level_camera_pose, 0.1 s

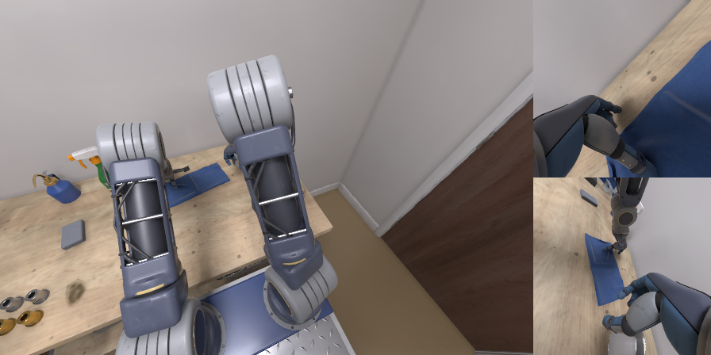R -125 527 524, 0 100 0, -93 0 37, 21, tips 12 16 104, 12 63 105, 5 36 62, -8 34 56. L -437 669 561, -2 100 3, 60 4 -80, 66, tips 13 17 101, 13 -86 105, 5 -37 63, -8 -34 56. Camera 681, 0 75 66, 100 0 0
R469632381500600500407500537021t500500500i500500500m500500500r500500500 L391667390498600503560504420066t500500500i500500500m500500500r500500500

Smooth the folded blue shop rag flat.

Rr500500499 L390667391499600503560503420060t499494503i500497499r499500499
